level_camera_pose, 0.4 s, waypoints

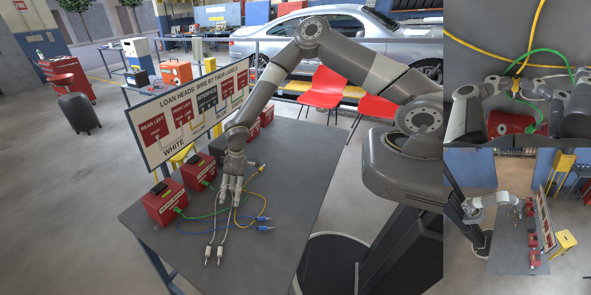R 4 668 630, -7 100 -7, -26 -9 -96, 9, tips 0 -19 157, 30 115 165, 0 13 160, -30 116 164. Base. Camera 679, -5 58 81, 100 8 0
R501667408493600493474491404009t500500500i500500500m500500500r500500500 B500500500

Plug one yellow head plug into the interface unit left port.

R505656409489599495470492405000t500503499m500495497r500503497
